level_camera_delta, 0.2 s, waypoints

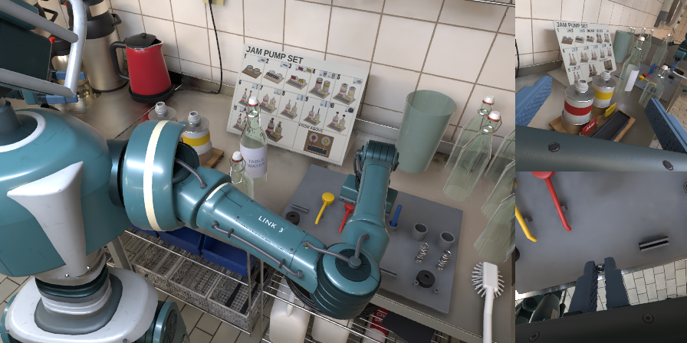R 238 699 579, 1 100 3, 87 0 -49, 10. L -500 546 938, 98 10 16, 16 1 -99, 110. Base. Camera 819, 0 68 73, 100 0 0

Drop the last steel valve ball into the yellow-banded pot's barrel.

R458478551502500500490 L500501500 B500500500
